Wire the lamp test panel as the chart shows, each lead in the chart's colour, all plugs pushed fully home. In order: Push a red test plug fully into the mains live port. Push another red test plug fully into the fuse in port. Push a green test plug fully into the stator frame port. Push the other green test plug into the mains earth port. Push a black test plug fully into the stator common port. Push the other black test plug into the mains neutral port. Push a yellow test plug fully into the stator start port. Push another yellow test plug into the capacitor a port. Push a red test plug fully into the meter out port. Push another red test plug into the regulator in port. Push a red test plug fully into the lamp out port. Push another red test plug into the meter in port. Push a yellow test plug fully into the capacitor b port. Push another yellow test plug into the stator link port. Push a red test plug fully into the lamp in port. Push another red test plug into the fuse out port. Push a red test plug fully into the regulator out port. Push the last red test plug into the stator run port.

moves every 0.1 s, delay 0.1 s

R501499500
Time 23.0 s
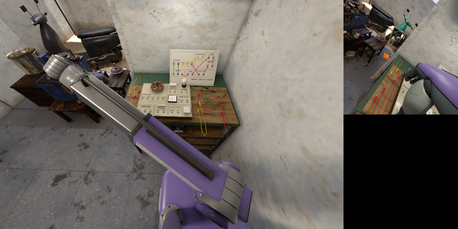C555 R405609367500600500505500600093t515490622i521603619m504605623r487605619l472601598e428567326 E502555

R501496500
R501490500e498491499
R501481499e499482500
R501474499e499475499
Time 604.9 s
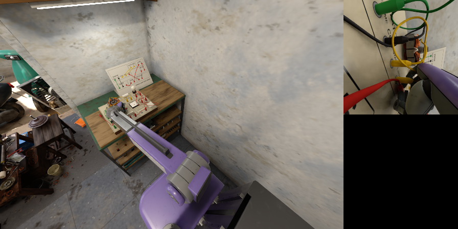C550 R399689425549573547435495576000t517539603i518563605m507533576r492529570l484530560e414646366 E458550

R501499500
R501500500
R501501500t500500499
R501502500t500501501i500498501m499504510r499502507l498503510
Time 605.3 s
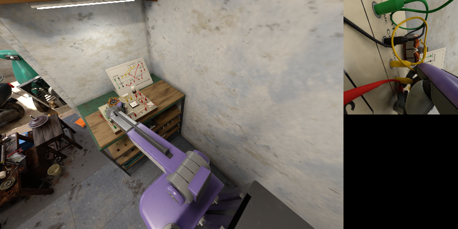C550 R399689425549573548435495575000t517538603i518564604m507533577r492530571l484530561e413646366 E458550

Rt500503501i500496500
Rt500502501
Rt501499499i500499499m500501502l500501502
Rt501502497i501496498m500499497r500499497l501500498
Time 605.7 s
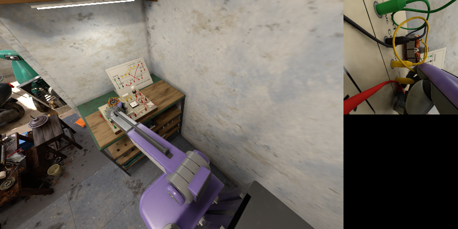C550 R399690425549573548435495575000t517539604i518563605m506536587r491532578l482532570e413647366 E458550

Rt501506495i501493496m500498496r500499496l502499496
Rm500498496r500499496
Rt501507497i501494497m500498496r500499496l502499496
Rt501504499i501496499m500498496r500499496l501499496
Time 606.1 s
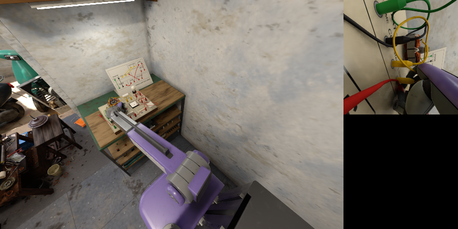C550 R399690425549573548435495575000t517539602i519561603m506534583r492531575l483531566e413647366 E458550

Rt500502500i500499500m500499496r500499496l501499496
Rm500499496r500499496l501500497
Ri500498499m500499496r500499496
R502501500t501502499m500499496r500499496l500501499
R502502500
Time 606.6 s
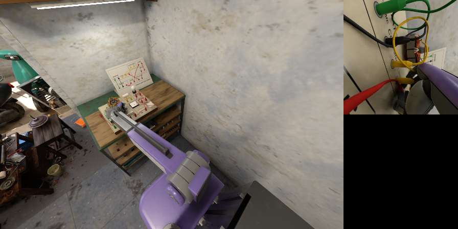C550 R399690425549573548435495575000t517539603i518562604m506532576r492529570l484530561e413647366 E458550

R501503500t501503499i501497499m500501498r500500497
Ri501496498m500501498r500500497l501500499
Rt501504498i501495498m500500497r500500497
Rt501505498i501494498r500500496l501500498
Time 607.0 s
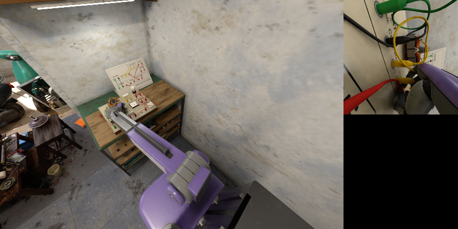C549 R397691430548573548434494575000t517539603i518562604m506533574r492529568l483531559e412648371 E458550

Rt501506497i501493497m500500498l500500499
hold
Rm500500499r500500497
R501499500t502510495i502489494
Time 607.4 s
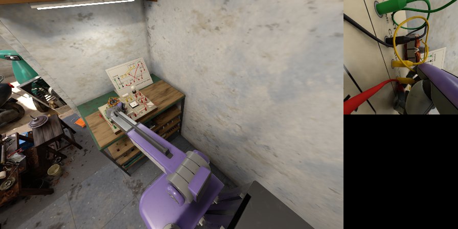C550 R399690425549573548435494576000t517540602i518562604m507533571r492529565l483531557e413647366 E458550

R501494500
R500481501500502502500t502511494i502489494l501500500
R499466503500506505500t502509495i502491495m500500499
R497455506500511510500t501506497i501495498
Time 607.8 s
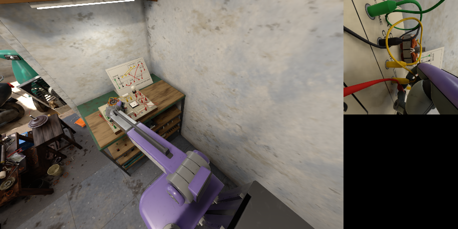C550 R399685425548574547436493577000t517540603i519561604m507532570r492528564l483531557e413644366 E458550

R495452508500516516500t501505497
R494452509500520520500i501496498
R495456509500522520500i501495497
R495459508501523520500t501506496i501493496
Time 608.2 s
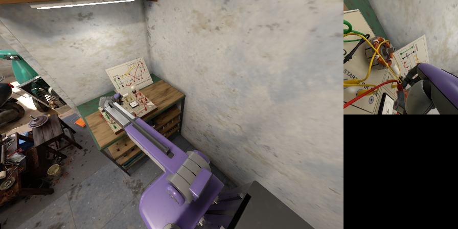C550 R396667428540584536458482589000t518540603i519561604m507532570r492528564l483531556e410629369 E458550

R495462508502523520500t501507496
R495464507503522520500t501508495i501492495
R495466506503522520500t501510495i502490495
R496467505504522520500t501511493i502489494
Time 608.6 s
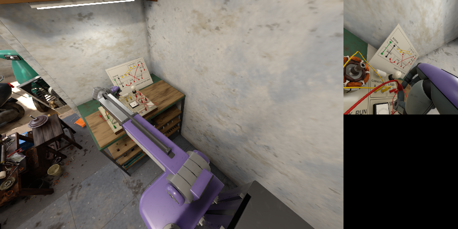C550 R393655431527592528490473596000t518540603i519561604m507532570r492528564l483531556e405615373 E458550

R496467505504522520500
R496467504505523519500t501512493
R495467503505523519500
R497475498506523519500
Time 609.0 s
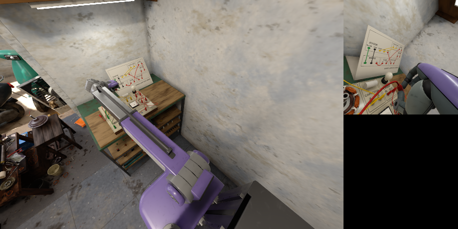C550 R390640433507596528533471590000t517540603i519561604m507532569r492528564l483531556e401604376 E458550

R502490490506522519500
R506507485506522519500
R508520484507523518500
R509528486507524518500
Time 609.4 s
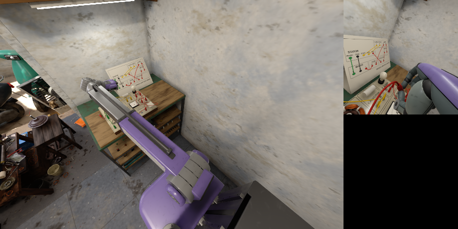C550 R390638429491593537565477572000t517540603i519561604m507532569r492528564l483531556e398600373 E458550

R509531487508523518500
R509532488508523518500
R510534488508523517500
R510537488509524517500
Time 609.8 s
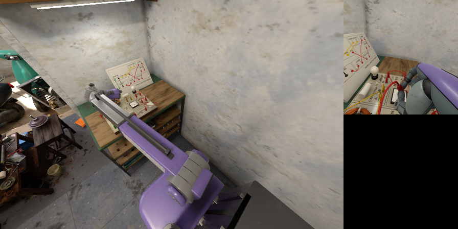C550 R393651425483584551589490545000t517540603i519561604m507532569r492528564l483531556e398612369 E458550

R510539487510523517500
R510540487509522516500
R510541488508520514500
R507538492506516511500
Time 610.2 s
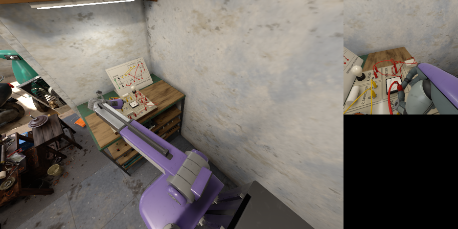C550 R396666420484572567599508515000t517540603i519561604m507532569r492528564l483531556e398627365 E458550

R504531496504510506500
R502519499502505503500
Rt502510493i502491495
Rt501506496i501494497
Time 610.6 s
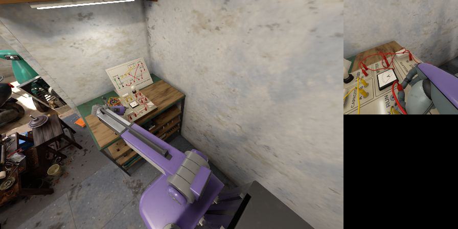C550 R398678419487567573599515503000t517540603i519561604m507532569r492528564l483531556e396638364 E458550

Rt501505497i501496498
R501499500
hold
R502500504
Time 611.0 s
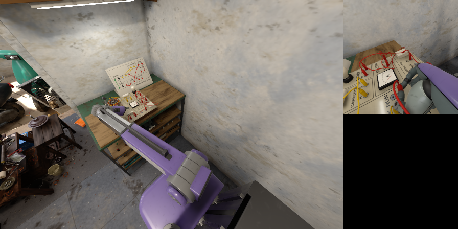C550 R397678419487567573599515503000t517540603i519561604m507532570r492528564l483531556e396639364 E458550

R502502512500500499500
R502504518500500498500
R501506520500500498500
R501507517500500498500
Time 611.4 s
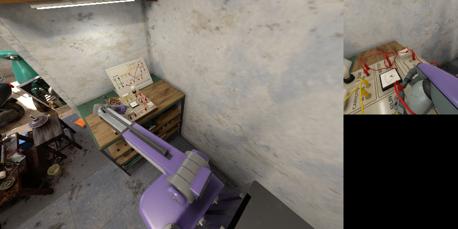C550 R398679424489567573599514503000t517540603i519561604m507532570r492528564l483531556e396640368 E458550

R502508513
R502508508
R502507503
R501505500
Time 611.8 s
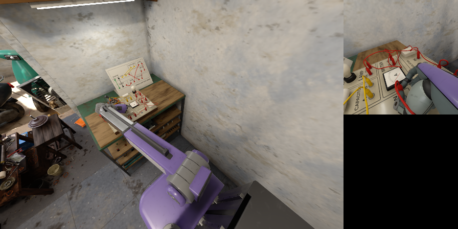C550 R398682428490568573599512503000t517540603i519561604m507532570r492528564l483531556e395643373 E458550

R501503500i501494497
R501502500t500507496i501493496
R501502500t501508496i502491496
R501502500t501509495i502490495
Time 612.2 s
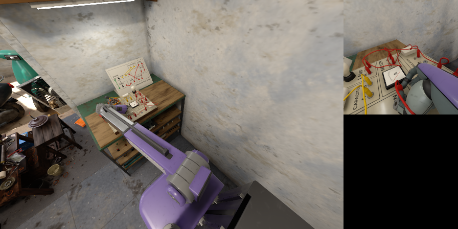C550 R398684429490568573599512503000t518540603i519561604m507532570r492528564l483531556e395645373 E458550

Rt501510494i502489494
R501501500t501512493i501488493
hold
hold
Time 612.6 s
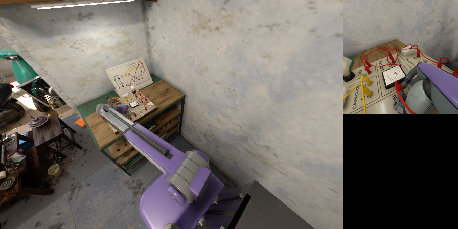C550 R398684429490568573599513503000t518540603i519560604m507532569r492528564l483531556e395645373 E458550

hold
R500498500
R500495500
R501492500
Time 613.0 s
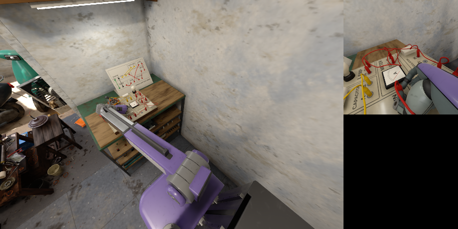C550 R398684429490568573599513503000t518540604i519560604m507532569r492528564l483531556e395645373 E458550

R501491500
Rt501511493i502491494
R501497500t500507496i501494497
Rt500505497i501495498
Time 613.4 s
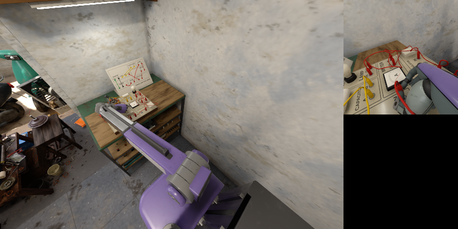C550 R398682429490568573599512503000t518540604i519560604m507532569r492528564l483531556e395643373 E458550

hold
Ri501495497
R501495500
R501490500
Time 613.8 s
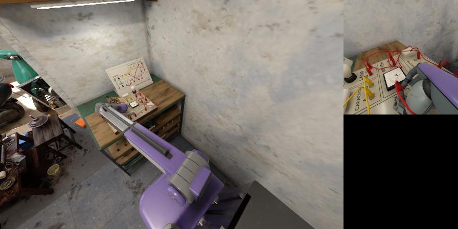C550 R398682429490568573599512503000t518539604i519561604m507532569r492528564l483531556e395643373 E458550

R499480502498496497500
R496470505495491494500
R493461508493485490500
R492457509491481487500
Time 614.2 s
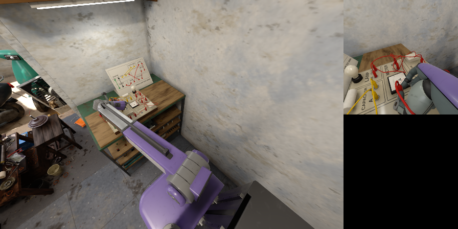C550 R396673430488571569599507510000t518539604i519561604m507532569r492528564l483531556e395637374 E458550

R491456509491478485500
R492458509490477484500t501506497i501494497
R492462509491477484500t501507496
R492464509491477484500t501508496i502492496
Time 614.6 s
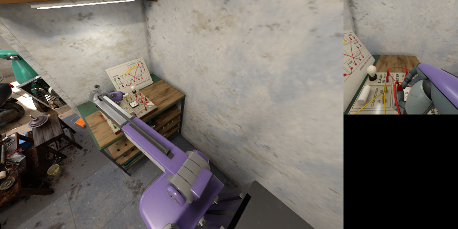C550 R392657433486583554591490540000t518539604i519561604m507532569r492528564l483531556e395621376 E458550

R493465507492477484500t501510495i502491495
R493466507492477483500t501510494
R492470504493477482500t502511493i502489494
R491476501494477482500t502512492i502488493
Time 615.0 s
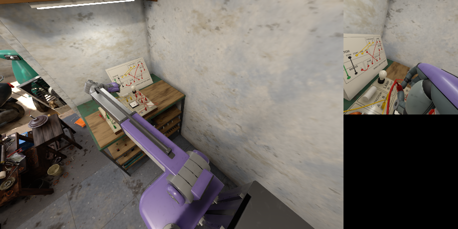C550 R389644436492592539570477568000t517540604i519560604m507532569r492528564l483531556e396608378 E458550

R494490496494477482500
R499508492494477482500
R503524490494477482500
R505529490495477482500
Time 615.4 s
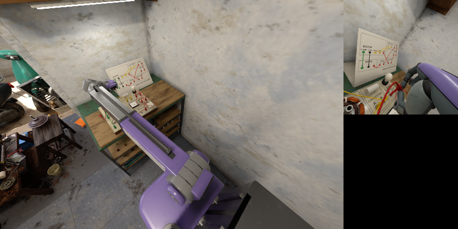C550 R387643433505595530538470588000t518540604i520560604m507532569r492528564l483531556e396604377 E458550

R506529491496478481500
R506529492497478481500
R506530491497477481500
R506531491497477481500
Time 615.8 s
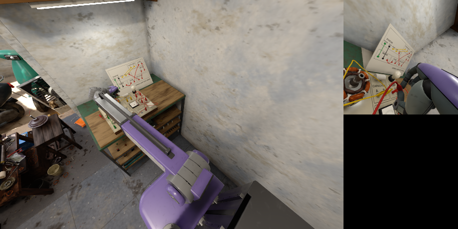C550 R389655430521593529500470596000t518540604i520560604m507532569r492528564l483531556e401614373 E458550

R506532491497478481500
R506533491498478481500
R507536490499478481500
R508538490500478481500
